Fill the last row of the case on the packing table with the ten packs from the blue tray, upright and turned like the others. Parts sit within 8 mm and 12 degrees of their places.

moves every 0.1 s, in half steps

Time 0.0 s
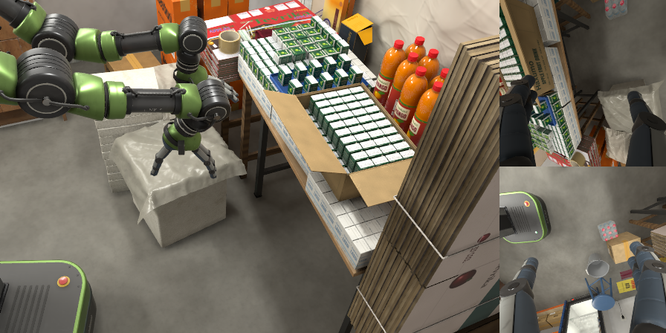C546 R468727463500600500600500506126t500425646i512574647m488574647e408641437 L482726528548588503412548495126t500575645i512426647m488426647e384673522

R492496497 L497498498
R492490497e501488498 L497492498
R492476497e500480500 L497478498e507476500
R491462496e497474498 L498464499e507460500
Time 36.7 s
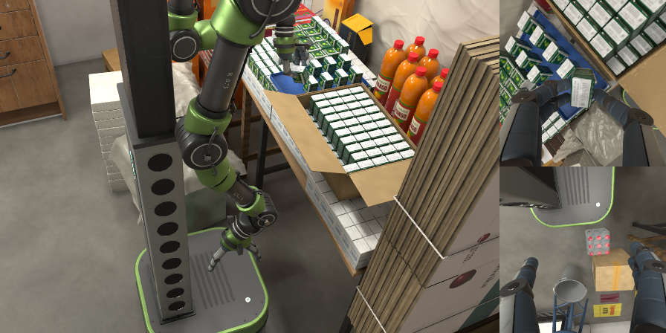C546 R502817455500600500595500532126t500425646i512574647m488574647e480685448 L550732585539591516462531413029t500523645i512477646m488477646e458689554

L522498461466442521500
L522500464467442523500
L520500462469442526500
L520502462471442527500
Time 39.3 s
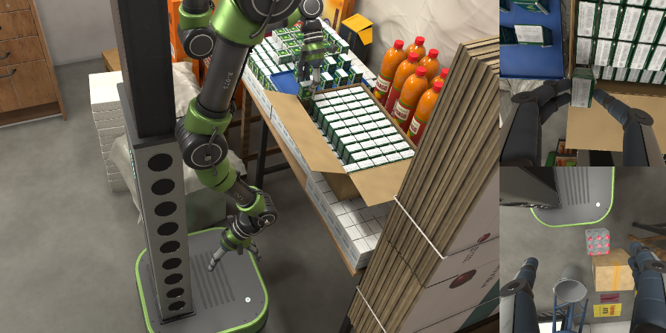C546 R503817455500600500595500532126t500425646i512574647m488574647e480685448 L557735570499600501533502406029t500523645i512477646m488477646e470690560

L501550492516500507500
L504562489521500506500
L504566486526500509500
L504556486529500510500
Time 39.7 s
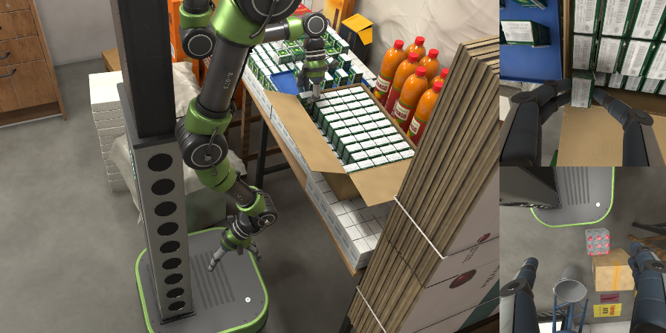C546 R503817455500600500595500532126t500425646i512574647m488574647e480685448 L558746568494599515533517407029t500523645i512477646m488477646e470690561

L504542486529500510500
L504524489521500506500
L502514493514500504500t500495499i500505499m500505499
Lt500498500i500502500m500502500
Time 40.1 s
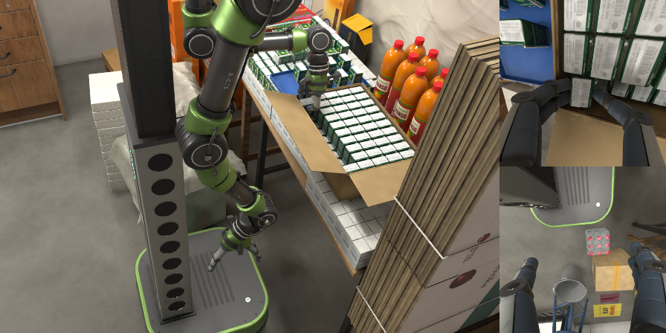C546 R503817455500600500595500532126t500425646i512574647m488574647e480685448 L558751567489596528532530410030t500523645i512476646m488477646e473690561

Lt500501500i500499500m500499500
L497500500t500502500i500498500m500498500
Lt500502500i500498500m500498500
hold
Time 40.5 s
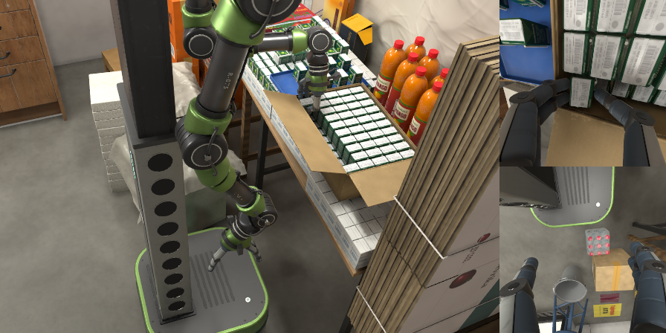C546 R503817455500600500595500532126t500425646i512574647m488574647e480685448 L558751567489595528532530410034t500525645i512474646m488474647e473690561

hold
L499490498
L497478500t500504500i500497500m500497500
L498452501500502500500t500507500i500494500m500494500
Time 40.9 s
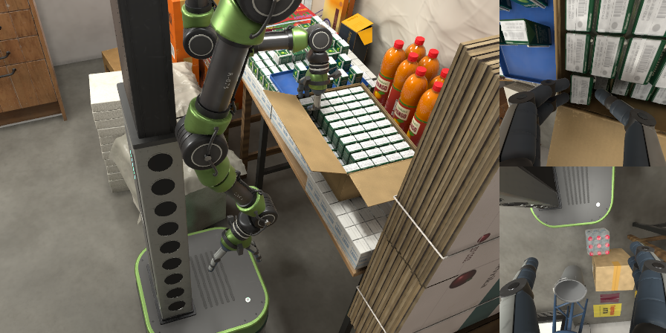C546 R503817455500600500595500532126t500425646i512574647m488574647e480685448 L558749567489595528532530410038t500528645i512472646m488472647e473690561

L500434506502506499500
L501438517503526497500
L502458530506546498500
L502480540509558498500t500501500
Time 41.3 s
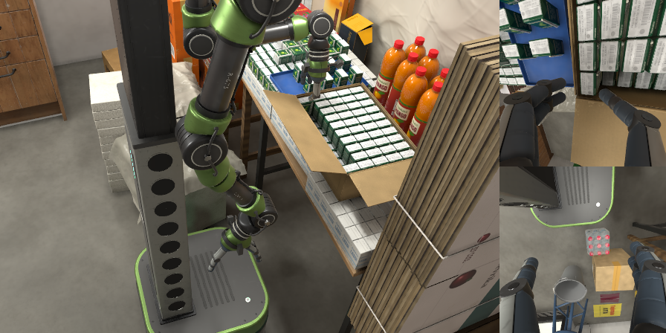C546 R503817455500600500595500532126t500425646i512574647m488574647e480685448 L559739571497595531515532406047t500532645i512468646m488468647e473690561

L503494544509562498500
L505498546507564496500
L505500546507564496500
L503500544509564495500
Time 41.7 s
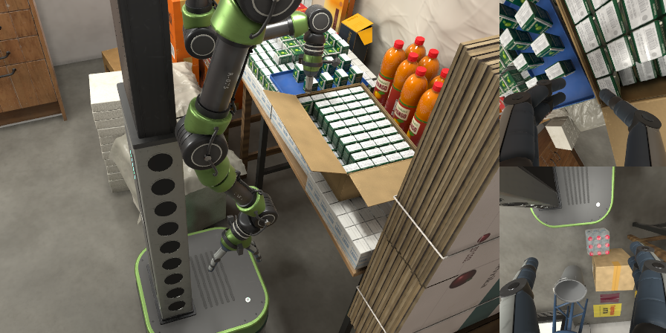C546 R503817455500600500595500532126t500425646i512574647m488574647e480685448 L560739579512593534478536409048t500533645i512468646m488468647e473690561

L503500544509564495500
L503500544510564494500
L503500544512562493500
L502500546514562491500
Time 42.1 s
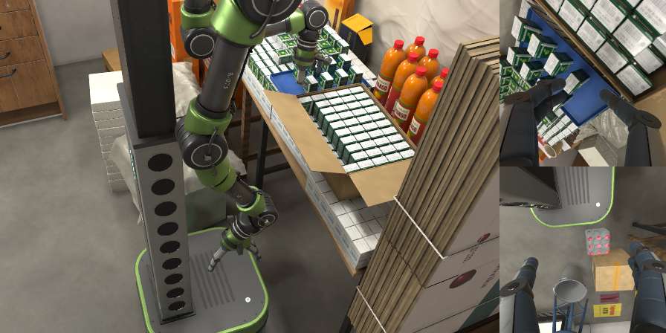C546 R503817455500600500595500532126t500425646i512574647m488574647e480685448 L561739587529590532447543427048t500533645i512468646m488468647e472690561

L503502544514562491500
L505506546512564495500
L503512544508562501500
L504514539507552502500
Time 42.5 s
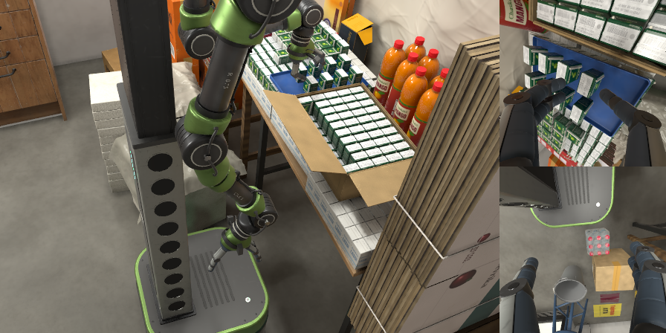C546 R502817455500600500595500532126t500425646i512574647m488574647e480685448 L562740596543588523425548455048t500533645i512468646m488468647e471690561

L503514529505538503500
L502508514503522503500
hold
L499500498500502500500
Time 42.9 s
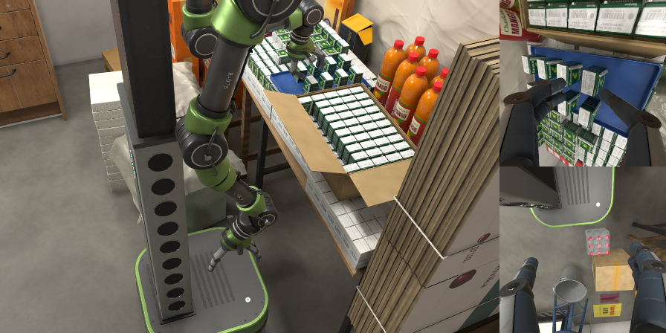C546 R503817455500600500595500532126t500425646i512574647m488574647e480685448 L563742598544588518419548466048t500533645i512468646m488468647e473690561

hold
hold
L501524502498500507500
L504550505493500514500
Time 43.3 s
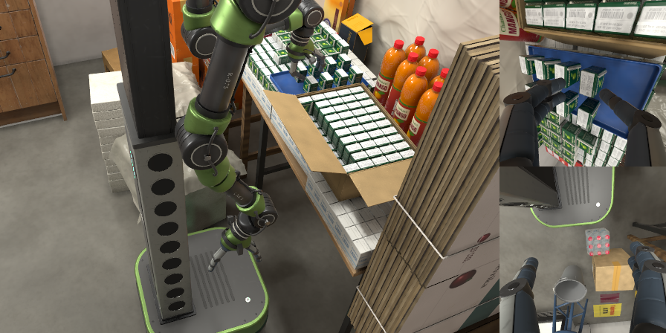C546 R502817455500600500595500532126t500425646i512574647m488574647e480685448 L563744598542589518418546466048t500533645i512468646m488468647e473690561

L507560505493500516500
L505554503494500515500
L501538502
L497522500498500504500
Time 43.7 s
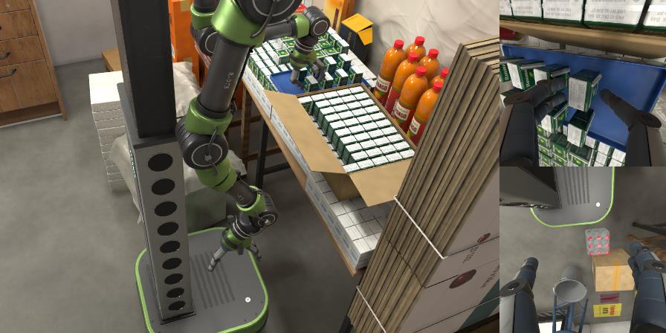C546 R503817455500600500595500532126t500425646i512574647m488574647e480685448 L564754599535593515414538465048t500533645i512468646m488468647e479690564

L492504496
L486492493
L484486493t500497500i500503500m500503500
L484486493t500494499i500505499m500505499
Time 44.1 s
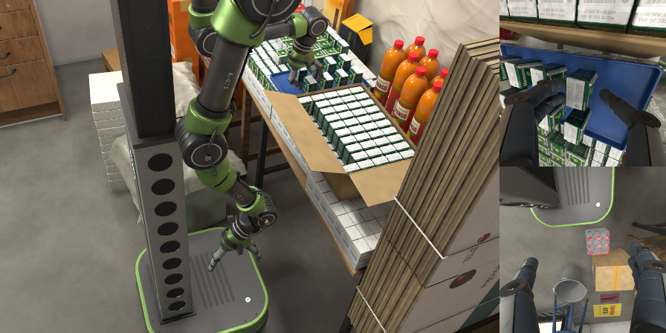C546 R503817455500600500595500532126t500425646i512574647m488574647e480685448 L562753598535593515414538465046t500531645i512469646m488469647e478690563

L485488494t500492499i500507499m500507499
L488488495t500495499i500505499
L492492496t500494499i500506499m500506499
Lt500500501i500501501m500502501
